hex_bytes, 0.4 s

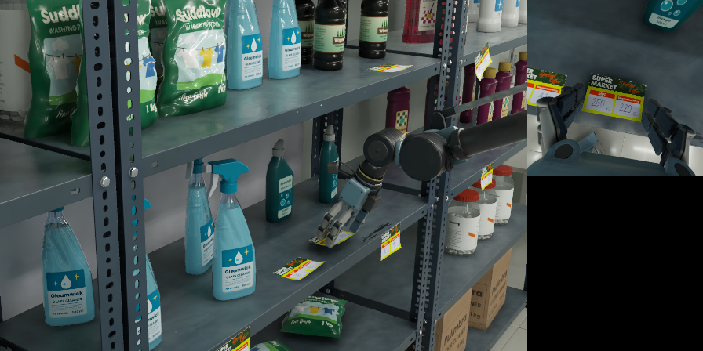R 186 681 1649, -36 91 23, 58 2 81, 107. Camera 1571, 1 31 95, 100 -2 0

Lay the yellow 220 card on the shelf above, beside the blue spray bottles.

7D57CA58C7FA8077FD254
